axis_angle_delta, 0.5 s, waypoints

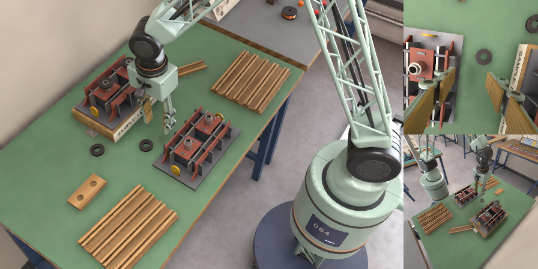R 224 -610 947, -1 1 -100, -1 -100 -1, 66. Base. Camera 878 -60 2001, -52 -31 -80, -54 84 3

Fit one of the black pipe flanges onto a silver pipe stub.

position: 3.3 -3.2 -6.5; rotation: -0.71 -0.70 0.03 1.2
base: 0.0 0.0 0.0
